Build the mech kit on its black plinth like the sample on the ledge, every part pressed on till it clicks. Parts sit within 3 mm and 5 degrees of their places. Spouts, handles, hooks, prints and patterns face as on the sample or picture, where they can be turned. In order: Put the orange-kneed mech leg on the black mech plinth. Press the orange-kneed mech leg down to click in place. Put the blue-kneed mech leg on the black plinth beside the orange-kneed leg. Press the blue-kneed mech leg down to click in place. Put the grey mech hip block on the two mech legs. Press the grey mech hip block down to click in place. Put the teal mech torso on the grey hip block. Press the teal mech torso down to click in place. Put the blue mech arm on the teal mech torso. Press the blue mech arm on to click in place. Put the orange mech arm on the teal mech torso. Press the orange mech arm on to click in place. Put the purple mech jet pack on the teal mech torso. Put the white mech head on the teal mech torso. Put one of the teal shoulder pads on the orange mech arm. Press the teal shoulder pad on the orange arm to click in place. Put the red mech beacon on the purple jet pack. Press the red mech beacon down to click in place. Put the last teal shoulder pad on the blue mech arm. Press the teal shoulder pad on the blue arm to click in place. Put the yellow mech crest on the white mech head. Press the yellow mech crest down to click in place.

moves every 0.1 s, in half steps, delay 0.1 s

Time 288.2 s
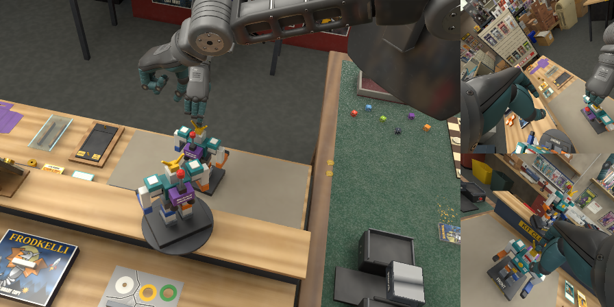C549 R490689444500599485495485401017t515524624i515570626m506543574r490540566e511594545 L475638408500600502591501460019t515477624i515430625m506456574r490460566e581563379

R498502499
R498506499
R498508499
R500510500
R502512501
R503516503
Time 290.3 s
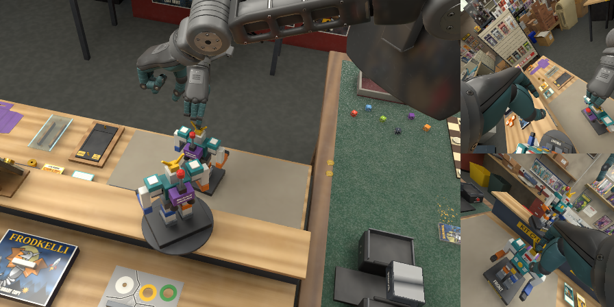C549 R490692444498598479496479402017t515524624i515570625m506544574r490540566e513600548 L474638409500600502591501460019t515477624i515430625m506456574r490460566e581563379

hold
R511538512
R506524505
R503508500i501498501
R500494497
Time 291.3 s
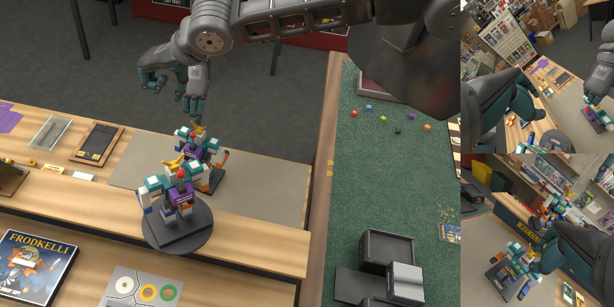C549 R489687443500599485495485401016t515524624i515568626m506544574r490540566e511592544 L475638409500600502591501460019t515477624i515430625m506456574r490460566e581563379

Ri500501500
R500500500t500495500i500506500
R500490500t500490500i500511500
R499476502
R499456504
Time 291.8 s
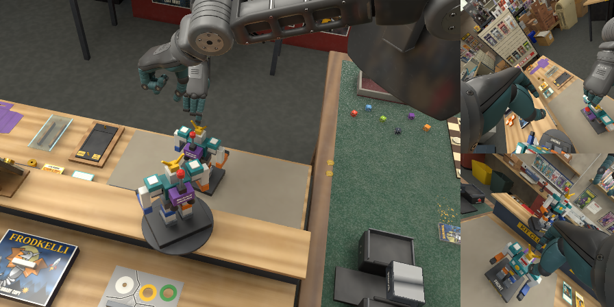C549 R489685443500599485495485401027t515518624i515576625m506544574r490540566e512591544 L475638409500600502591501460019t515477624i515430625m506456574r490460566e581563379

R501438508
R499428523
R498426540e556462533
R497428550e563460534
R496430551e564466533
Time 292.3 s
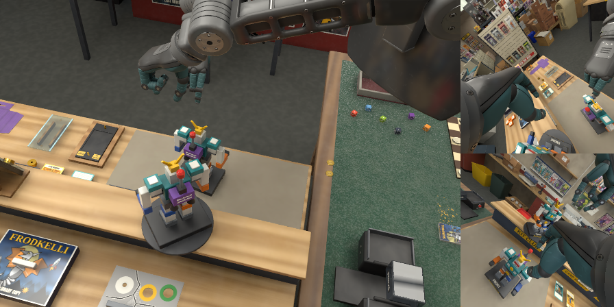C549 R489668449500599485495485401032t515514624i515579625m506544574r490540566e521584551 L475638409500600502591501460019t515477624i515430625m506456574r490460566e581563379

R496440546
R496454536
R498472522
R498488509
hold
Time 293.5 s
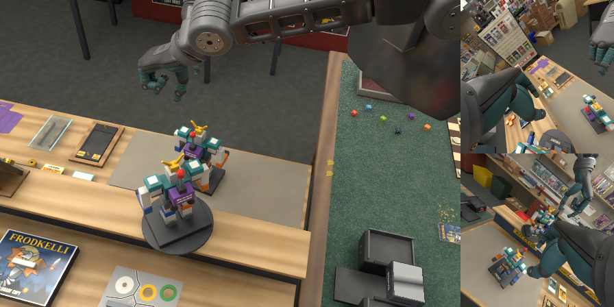C549 R488656458500599485495485401032t515514624i515579625m506544574r490540566e534578557 L475638409500600502591501460019t515477624i515430625m506456574r490460566e581563379

done
